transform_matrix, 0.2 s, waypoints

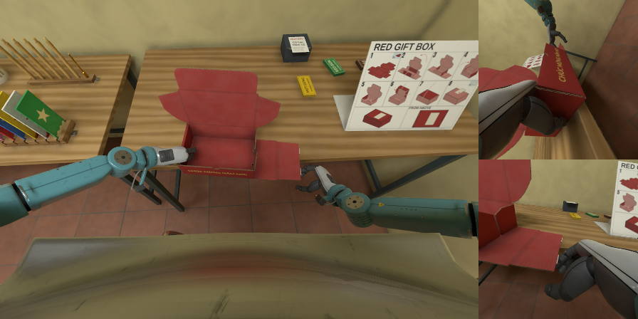R 367 -219 -20, 19 54 -82, 96 -27 5, 34, tips 15 23 124, 21 71 126, 4 71 125. L 453 183 20, 54 -12 -83, -10 97 -21, 4, tips 11 -38 123, 21 -55 123, 5 -59 125. Base. Head -1 62. Camera 109 -1 633, 47 0 -88, -1 -100 0
right matrix: 0.196 0.962 0.189 0.367 0.800 -0.268 0.536 -0.219 0.566 0.046 -0.823 -0.020; gripper: 0.034; thumb: 0.015 0.023 0.124; index: 0.021 0.071 0.126; middle: 0.004 0.071 0.125
left matrix: -0.833 -0.101 0.543 0.453 -0.198 0.972 -0.123 0.183 -0.516 -0.210 -0.830 0.020; gripper: 0.004; thumb: 0.011 -0.038 0.123; index: 0.021 -0.055 0.123; middle: 0.005 -0.059 0.125
base: 0.000 0.000 0.000
head: -0.011 1.087

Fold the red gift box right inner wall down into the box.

right matrix: 0.209 0.958 0.197 0.348 0.798 -0.283 0.532 -0.212 0.565 0.046 -0.824 -0.009; thumb: 0.015 0.022 0.124; index: 0.021 0.071 0.125
left matrix: -0.829 -0.101 0.549 0.453 -0.199 0.973 -0.121 0.181 -0.522 -0.209 -0.827 0.018; gripper: 0.000; thumb: 0.019 -0.065 0.110; index: 0.020 -0.045 0.118; middle: 0.005 -0.047 0.119
head: -0.008 1.086
